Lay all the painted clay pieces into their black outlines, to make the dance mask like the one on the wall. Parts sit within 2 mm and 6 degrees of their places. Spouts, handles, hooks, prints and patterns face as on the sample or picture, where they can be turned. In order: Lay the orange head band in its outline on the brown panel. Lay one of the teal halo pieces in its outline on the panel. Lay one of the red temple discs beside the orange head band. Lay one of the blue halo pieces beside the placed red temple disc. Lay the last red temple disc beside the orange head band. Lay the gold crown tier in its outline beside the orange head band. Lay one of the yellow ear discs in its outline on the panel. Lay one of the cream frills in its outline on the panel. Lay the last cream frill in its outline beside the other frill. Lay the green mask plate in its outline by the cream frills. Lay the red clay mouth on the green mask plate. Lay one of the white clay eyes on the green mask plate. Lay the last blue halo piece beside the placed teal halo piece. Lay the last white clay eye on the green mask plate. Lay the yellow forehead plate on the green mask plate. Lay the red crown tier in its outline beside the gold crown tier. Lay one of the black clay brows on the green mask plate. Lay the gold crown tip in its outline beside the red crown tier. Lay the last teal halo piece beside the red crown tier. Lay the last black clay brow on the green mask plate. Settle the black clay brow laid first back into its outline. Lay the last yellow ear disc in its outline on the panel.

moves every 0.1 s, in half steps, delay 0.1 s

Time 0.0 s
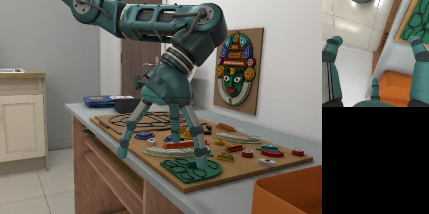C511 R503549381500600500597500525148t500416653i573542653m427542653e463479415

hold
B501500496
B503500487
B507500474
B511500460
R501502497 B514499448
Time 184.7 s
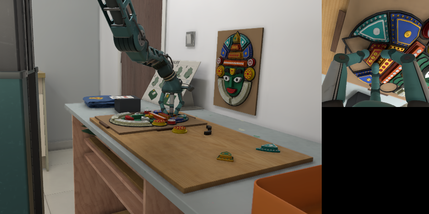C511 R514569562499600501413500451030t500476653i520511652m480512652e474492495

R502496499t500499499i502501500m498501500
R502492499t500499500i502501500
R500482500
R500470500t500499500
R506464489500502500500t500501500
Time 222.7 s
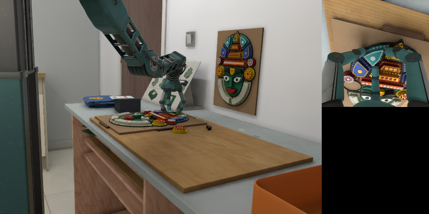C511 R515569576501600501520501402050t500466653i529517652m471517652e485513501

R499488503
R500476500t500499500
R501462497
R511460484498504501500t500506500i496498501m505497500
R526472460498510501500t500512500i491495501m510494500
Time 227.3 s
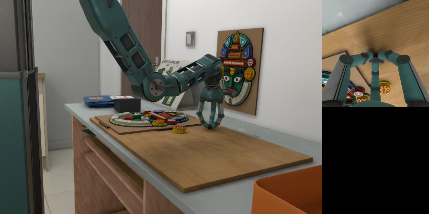C511 R551569523500600500465500406014t500485652i514508652m486508652e492529471

R462458523500496500500
R435466537500492500500
R410482550499488503500
R397494558499486503500
R390500563500484500500
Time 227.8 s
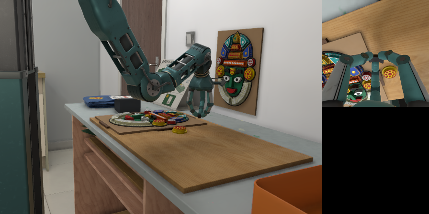C511 R536561532500600500471500404014t500485652i514508652m486508652e485531475

R388500564500484500500
R386500565501482502500
R388500564501482502500
R389502561500482500500
R395502559500484500500
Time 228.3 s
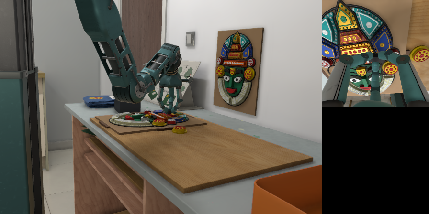C511 R506561548500600500487500401014t500485652i514508652m486508652e472533480

R409504551501486502500
R428508540501490502500
R455512526501494502500
R476512515500496500500
R492506506
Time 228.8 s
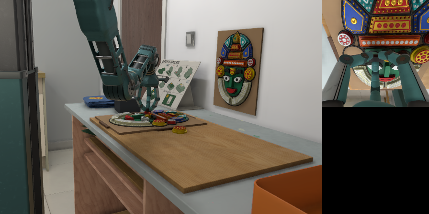C511 R487563559500600500497500400014t500485652i514508652m486508652e466532484

R498502501t500504499i493497497
hold
hold
R499506498502500499500
R499514498501498497500
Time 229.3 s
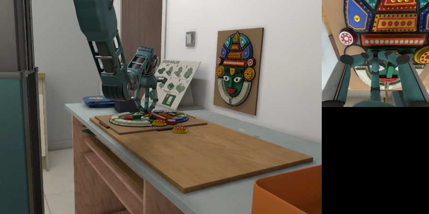C511 R486564559500600500497500400014t500485652i513508652m486508652e466532484

R499516498501498497500
R500514500
R500512500
hold
R500502500
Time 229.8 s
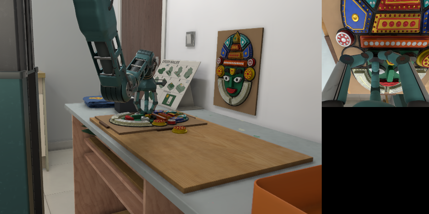C511 R486568559501600501498501400014t500485652i513508652m486508652e465533483

hold
hold
Rt500502499i497499498m504498498
Rt500500499i499500500m501500500
Rt500499500i501500500m499500500
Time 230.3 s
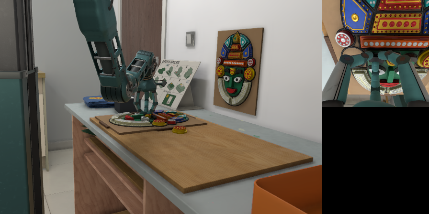C511 R486568559502600501498501400015t500484652i514508652m486508652e465533482

Rt500498500i501501500m499501500
Rt500498500i502501500m498501500
Rt500498500i502501500
hold
Rt500499500
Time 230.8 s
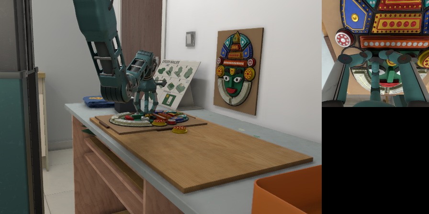C511 R486568559502600501498501400021t500481652i516509652m484510653e465533482

Rt500499500
hold
Rt500499500i501500500m499500500
hold
R500498500t500498500i502501500m499501500
R500496500
R500490500t500499500
R500486500
R501476497
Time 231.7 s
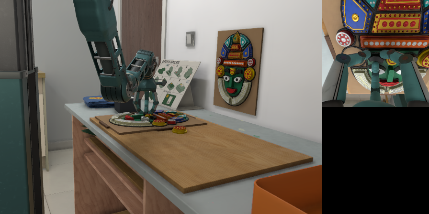C511 R486566559502600501498501400025t500479652i518511652m482510653e465533483

R503464492
R516466476500506500500t500499500m499501500
R533480446499514503500
R543498429499518503500
R543506429499516503500
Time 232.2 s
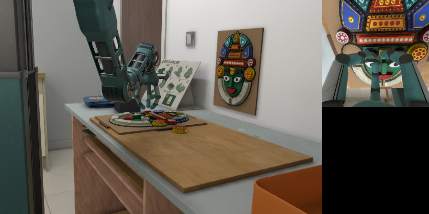C511 R491560552501600501492501400026t500478652i518511652m482511653e467535479

R534512444498514501500
R521516467
R509514485498504501500
hold
R502502499
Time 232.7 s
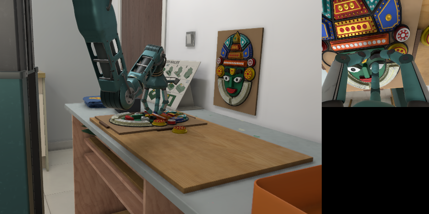C511 R497563542500600500483500401026t500478652i518511652m481511653e467537473

hold
R500500500
R499500498500492500500t500501500m501500500
R498502494500478500500
R498508494500474500500
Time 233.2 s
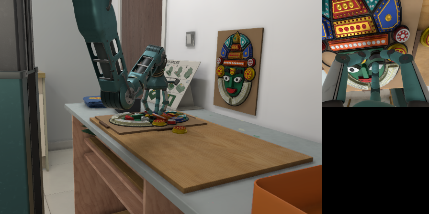C511 R497563541500600500490500400026t500479652i518511652m482511653e468537472

R498514496500482500500
R499518498
R499518498
R500514500t500505500i496497500m505497500
R500510500
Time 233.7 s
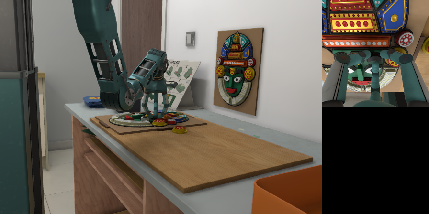C511 R497567540500600500498500400024t500480652i518510653m483510653e467538471

Rt500505500m505497500
Rm502499499
Rt500503498i496498498m505497497
hold
Rt500504499i496497498m506497498
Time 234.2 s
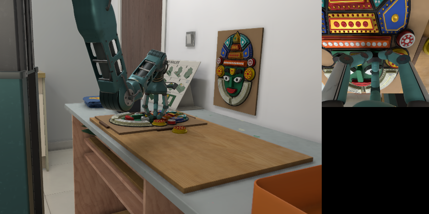C511 R497568540500600500498500400015t500484652i514508652m486508652e467538471

hold
R500500500t500504499
Rm506496497
hold
hold
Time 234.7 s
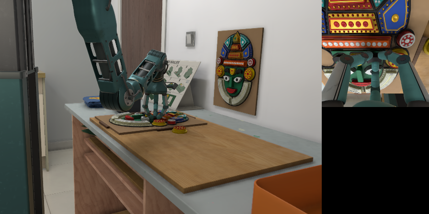C511 R497568540500600500498500400015t500484653i514508652m486508653e467538471

R500490500
R500482500
R500480500
R500484500
hold
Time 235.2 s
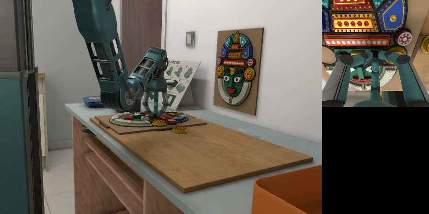C511 R497564540500600500498500400015t500484653i514508652m486508653e468537472

hold
hold
hold
R498500501497490497500
R497502503494482496500
R497508503497484497500
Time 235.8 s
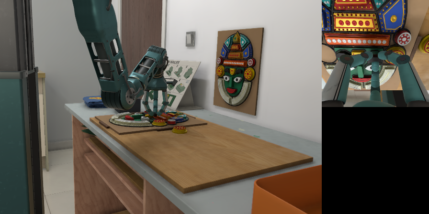C511 R496564541501600498504498400015t500484653i514508652m486508653e468537473

R499512503499492498500
R500514500
R500512500
R502510499
R502508499
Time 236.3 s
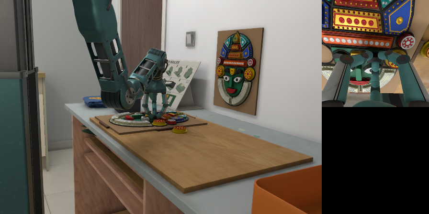C511 R496567541502600497508497400015t500484653i514508652m486508653e468537472

hold
hold
R500500500
hold
Ri497498499m504497498
Rt500501500i499499500m501499500
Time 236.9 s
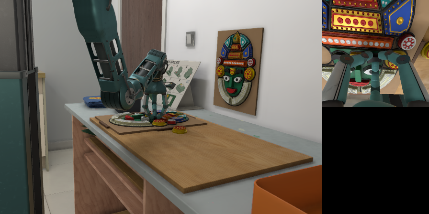C511 R496568541502600497508497400015t500484652i514508652m486508653e468537472

Rt500499500i501500500m499500500
Rt500498500i501501500m499501500
Rt500498500i502501500m498501500
Rt500498500i502501500
hold
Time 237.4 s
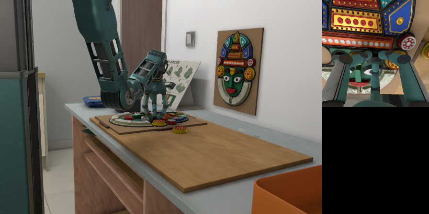C511 R496568541502600497508497400019t500482653i515509652m484509653e468537472

hold
Rm499500499
hold
Rt500499499i501501500
Rt500499500
R500498500t500498500i502501500m499501500
R500496500
R500494500
R500490500
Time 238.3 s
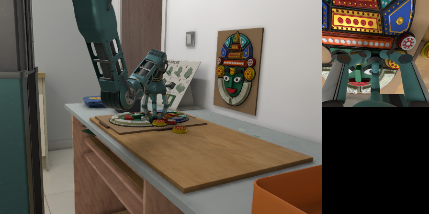C511 R496567541502600497508497400024t500479653i518510652m482510652e468537472

R502484499
R501470497
R506462493500504500500t500498500i502501500m497501500
R520470472500514500500t500492500i507504500m493504500
R540486448501526502500t500487500i512507500m488507500
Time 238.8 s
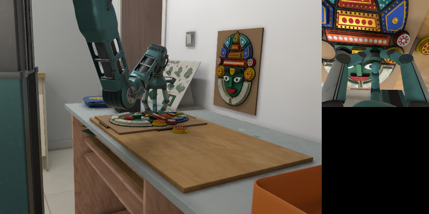C511 R497561540502600498506498400027t500478653i519511652m481511652e469536473

R555498426503538501500t500487500i512507500m488507500
R564500416502544499500m492505500
R565502413502546499500i504502500
R563506418500544500500
R553516431500538500500
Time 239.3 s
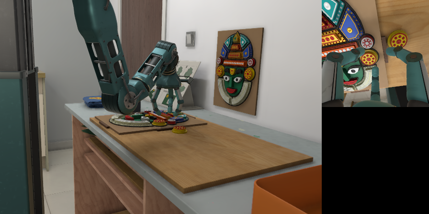C511 R512560520501600500470500405055t500464653i531518652m469518652e470540462

R541524449500530500500
R524526470500518500500
R510520487500508500500
R502512495
R500504500
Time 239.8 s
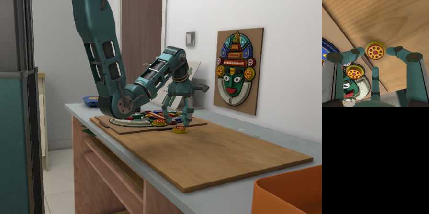C511 R520565510500600500452500412056t500464653i531518652m469518652e468541457

hold
hold
hold
hold
R500510500
R500522500
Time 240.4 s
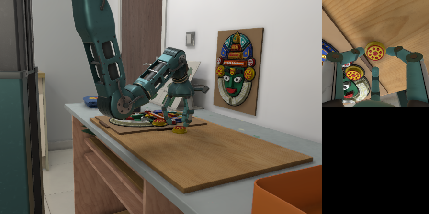C511 R520566510500600500452500412056t500464653i531518652m469518652e468541457

R500526500
R500522500502500499500t500503500i498499500m502499500
R500514500t500506500i496497500m504498500
R500508500
R500504500t500506500i496497500m504498500
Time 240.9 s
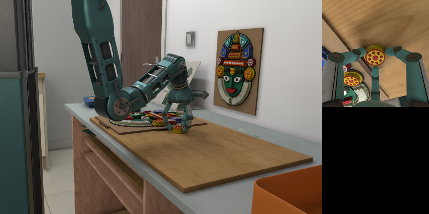C511 R520571510500600501452501412048t500469653i528516652m471517652e466542456

Ri496498500m504498500
Rt500504499i496497499m504497499
Rt500506498i493496498m507496498
Ri493496497
Rt500506498i491495497m508495497
Ri492495497
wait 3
R500498500
R500492500
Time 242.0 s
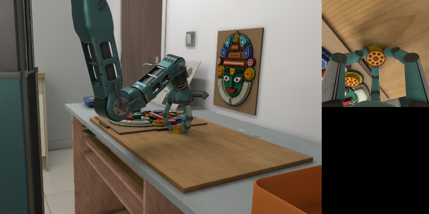C511 R520571510500600500452501412043t500472652i527515653m473515653e466542455

R501482502
R498466505500498500500
R490454513500492500500
R472458536500480500500
R457468562500466500500
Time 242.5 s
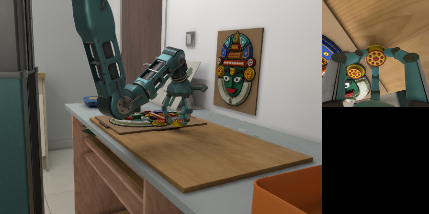C511 R517563514501600501458501409043t500472652i527515653m473515653e469540459

R441482585498454501500
R430492600498448501500
R424498605501446502500
R423500608503448501500
R424500607503448501500
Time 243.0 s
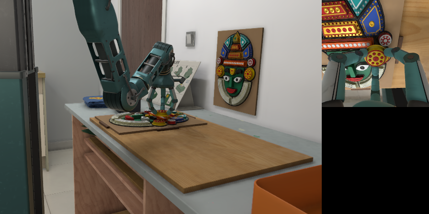C511 R499560539501600500503500400043t500472652i527515653m473515653e470536473

R424500607500450500500
R426500606501454502500
R430502600503458501500
R442508582503466501500
R455516561503474501500
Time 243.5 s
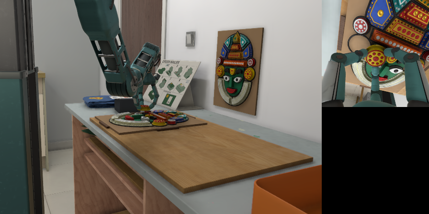C511 R481561565500600500542499409043t500472652i527515653m473515653e468528491

R475520537503484501500
R488518518
R496510506
R500504500500500500500
hold
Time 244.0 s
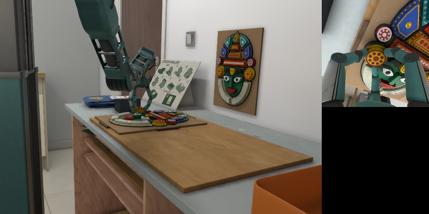C511 R477565570500600500548500412043t500472652i527515653m473515653e467526494

hold
R500508500
R499514503502500499500
R498516501
R498514501
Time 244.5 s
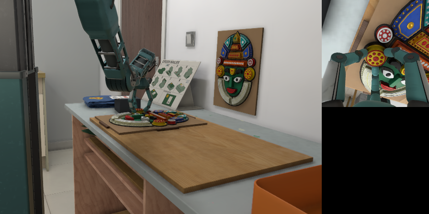C511 R477567571501600501548500412043t500472652i527515653m473515653e467526494

R500512500
R500506500
hold
R500500500
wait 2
Rt500505499i493496498m507496498
Rt500500499i497498499m503498499
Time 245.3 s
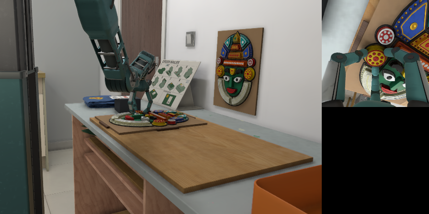C511 R477569571501600501548501412043t500472652i527515653m473515653e467526493

Rt500495500i501501500m499501500
Rt500494500i503502500m497502500
Rt500494501
Rt500497500
Rt500499500
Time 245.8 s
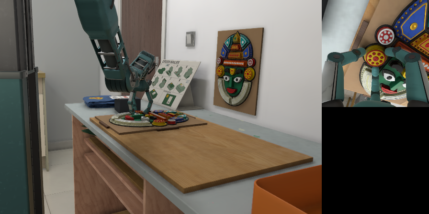C511 R477569571501600501548501412052t500465652i530517653m470517653e467526493

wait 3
R500494500t500499500i501501500m499501500
R500486500
R500470500
R500454500
R499434498t500495500i504503500m496503500
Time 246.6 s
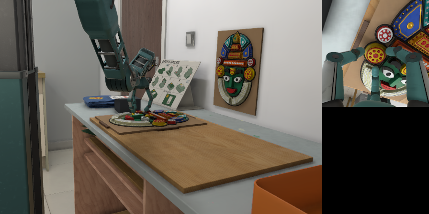C511 R477563571501600501548501412054t500464653i531518653m469518653e467525494

R499416494t500490500i509505500m491505500
R498400486t500485500i513508500m487508500
R494388472498500501500t500483500i516509500m484509500
R492408456t500483500i516509500m484509500
R490448441
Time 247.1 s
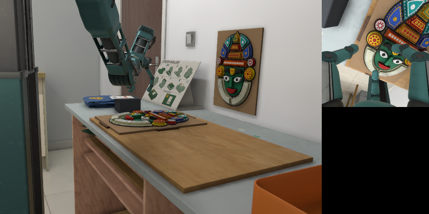C511 R476538565501600501548501412093t500445653i547527653m453527653e469521499

R491482443
R491496458
R495500478
R499502492498500501500
hold
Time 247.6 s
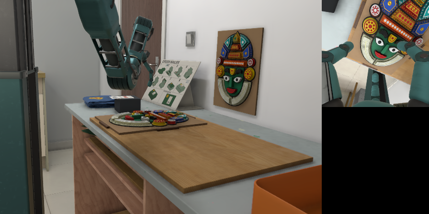C511 R474536556500600501548501412106t500439653i553531653m447531653e468525495

hold
hold
hold
hold
hold
